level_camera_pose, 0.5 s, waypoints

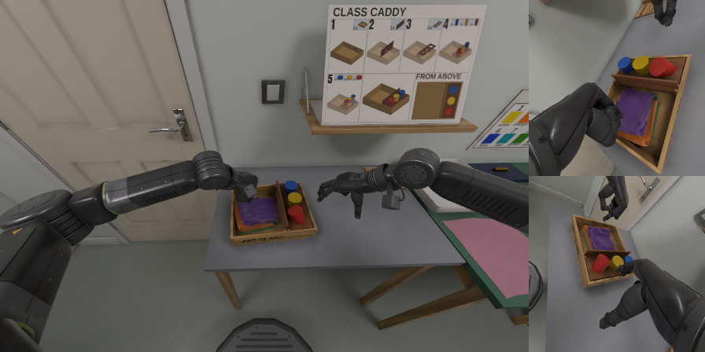R 223 450 335, 0 100 -1, -81 0 59, 96, tips 15 -10 124, 24 104 125, 6 105 126, -10 40 66, -21 39 60. L -51 480 380, 1 100 -4, -56 -3 -83, 0, tips 21 -44 80, 17 -48 125, 6 -44 74, -10 -40 66, -23 -38 59. Base. Head 0 42. Camera 612, 0 70 72, 100 0 0
R556612334500600499419500559096t500500500i500500500m500500500r500500500l500500500 L487620345501600496444497417000t500500500i500500500m500500500r500500500l500500500 B500500500 E500500

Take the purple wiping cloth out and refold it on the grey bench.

Ri500500501r500500499l500500499 L483622339495600495432493427000i500499501r500501501
